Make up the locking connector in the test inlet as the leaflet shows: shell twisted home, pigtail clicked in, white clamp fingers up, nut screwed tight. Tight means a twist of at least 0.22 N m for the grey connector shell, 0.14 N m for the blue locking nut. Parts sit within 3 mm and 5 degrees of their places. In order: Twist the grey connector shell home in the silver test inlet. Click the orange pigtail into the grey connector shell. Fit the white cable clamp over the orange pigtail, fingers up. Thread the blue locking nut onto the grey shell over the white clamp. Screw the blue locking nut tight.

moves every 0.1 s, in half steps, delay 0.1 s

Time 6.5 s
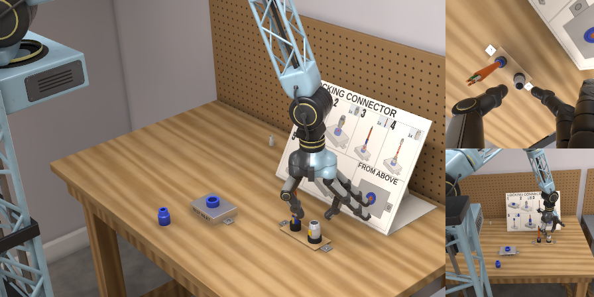C527 R542744632500600500598500482046t500464676i530622659m500533678r470622659e497570648

R500536500
R500534500
R500528500
R498520500
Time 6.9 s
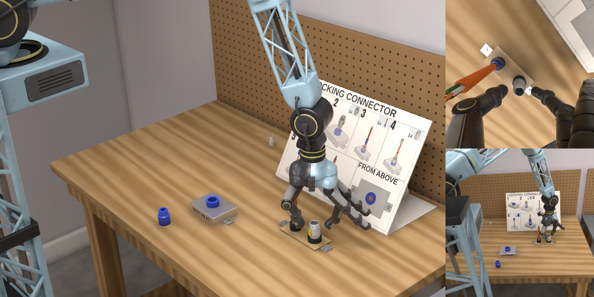C527 R542751632500600500598500482046t500464676i530622659m500533678r470622659e499576647

R500508502
hold
hold
R500500500
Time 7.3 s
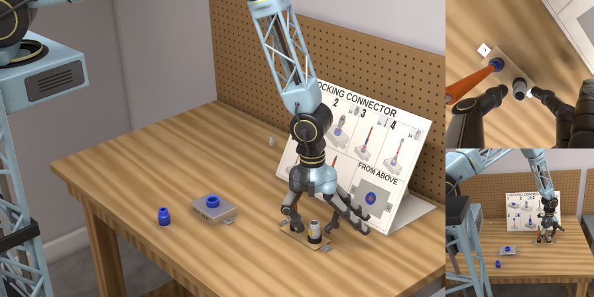C527 R542754632500600500598500482046t500464676i530622659m500533678r470622659e499578647

hold
Ri500503497r500503497
Rt500504500m500497500
Rt500508500m500493500
Rt500511500i500503497m500490500r500503497
Rt500512500m500488500
Rt500503499i500503497m500496499r500503497
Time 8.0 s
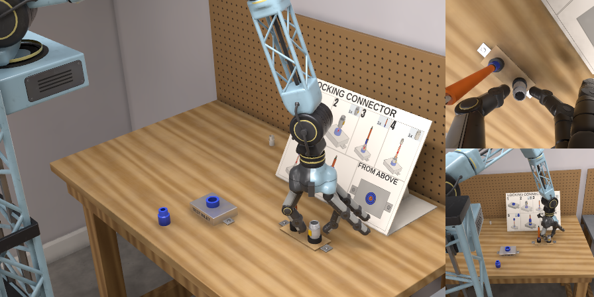C527 R542754632500600500598500482035t500470676i530621660m500528678r470621660e499578647

Rt500511497i500501499m500484495r500501499
Rt500506498i500503497m500491497r500503497
Rt500514495i500500499m500480493r500500499
Rt500522491i500497502m500468486r500497502
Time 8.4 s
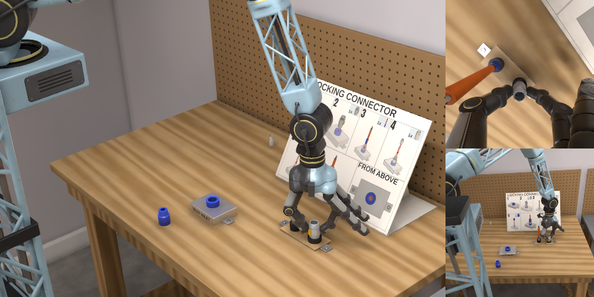C527 R542754632500600500598500482023t500476675i530619662m500522677r470619662e499578647

Rt500524490i500494504m500465483r500494504
R500490500i500495504m500466484r500495504
R500474500t500522491i500497502r500497502
R494456500500496500500m500468485
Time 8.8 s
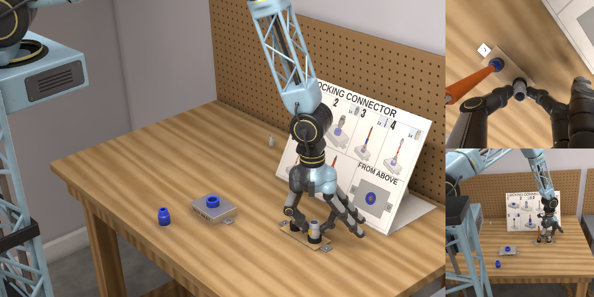C527 R542754632500600500598500482021t500477675i530610669m500521677r470610669e499577647

R484442499500488502500i500499500r500499500
R466432496498474502500t500521491i500497502r500497502e476430508
R448424496496458504500t500521492i500495503m500469486r500495503e470418504
R434422501496448504500i500494503r500494503e464414501
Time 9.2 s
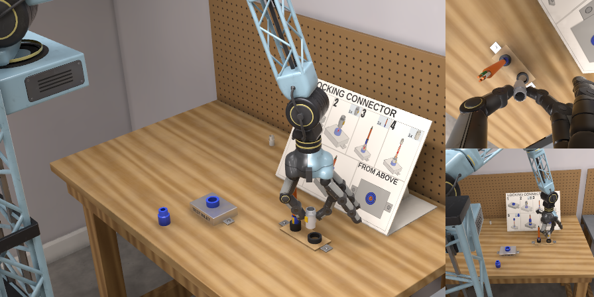C527 R538742631500600499600500492021t500477675i530608670m500521677r470608670e496566647

R428428503496444506500i500497502r500497502e462418505
R429440513494442506500i500497502r500497502e465430519
R432452529492442507500t500520492i500496502r500496502
R435466545492442507500i500499500r500499500
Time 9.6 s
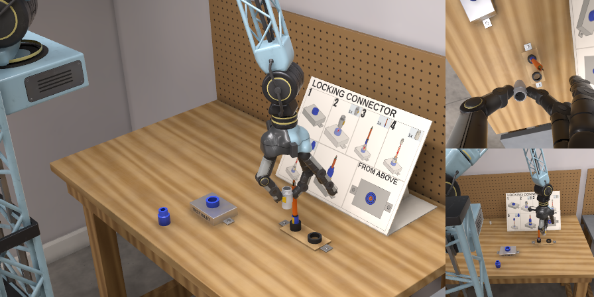C527 R522726633498600495593503536021t500477675i530603673m500521677r470603673e486546650

R436480555492442507500m500470486
R436494561492442505500i500499500r500499500
R436506565492442503500i500496502r500496502
R435520567492442503500
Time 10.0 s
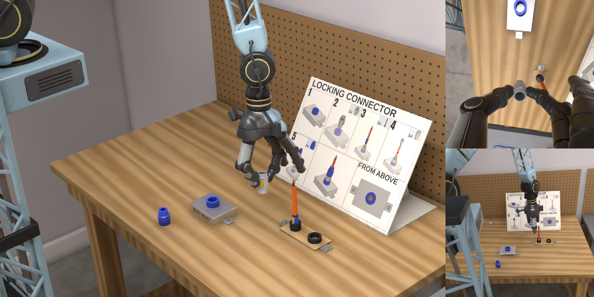C527 R510722642498600490573508568021t500477675i530602673m500521677r470602673e483542660

R435530569492442503500i500496502r500496502
R435536569494442502500
R435534567494442500500
R432532565494444500500
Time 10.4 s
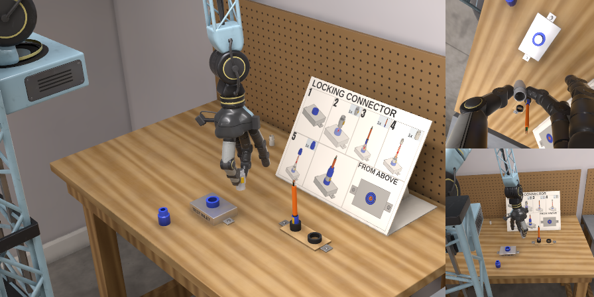C527 R497728656502599486538513592021t500477675i530597676m500521677r470597676e480545679

R434528565494444498500
R438530561494446498500e452542622
R442536556496450496500e450550618
R455540541496462498500e462554593
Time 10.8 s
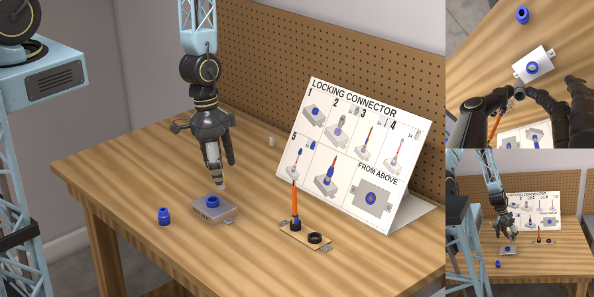C527 R483734670509598484498516599021t500477675i530596676m500521677r470596676e471553705

R476538524498478498500
R492530507
R500518500
hold
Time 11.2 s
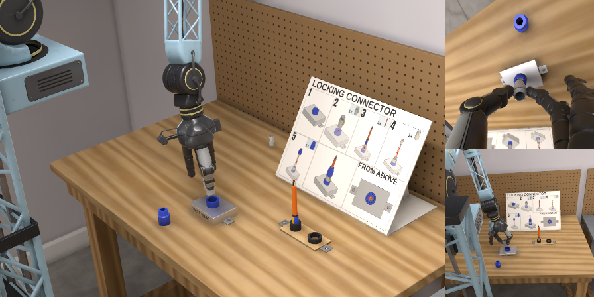C527 R477742675513598484480518596021t500477675i530596676m500521677r470596676e467564718

R500502502
hold
hold
hold
